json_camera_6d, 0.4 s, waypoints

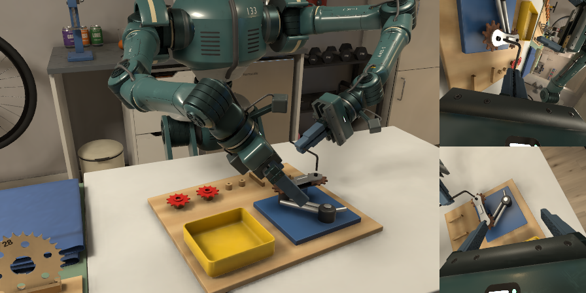R 120 61 694, 67 62 42, 20 40 -90, 110. L 181 -1 859, -76 62 -18, -45 -71 -54, 3. Base. Camera 1271, -1 -91 -41
{"right": {"position": [0.120, 0.061, 0.694], "rotation": [0.720, -0.679, -0.143, 0.197, 0.398, -0.896], "gripper": 0.110}, "left": {"position": [0.181, -0.001, 0.859], "rotation": [0.461, 0.327, -0.825, -0.453, -0.713, -0.536], "gripper": 0.003}, "base": [0.000, 0.000, 0.000]}

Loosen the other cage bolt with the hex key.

{"right": {"position": [0.120, 0.061, 0.695], "rotation": [0.721, -0.678, -0.143, 0.197, 0.398, -0.896], "gripper": 0.110}, "left": {"position": [0.180, 0.009, 0.866], "rotation": [0.454, 0.258, -0.853, -0.483, -0.733, -0.479], "gripper": 0.000}, "base": [0.000, 0.000, 0.000]}
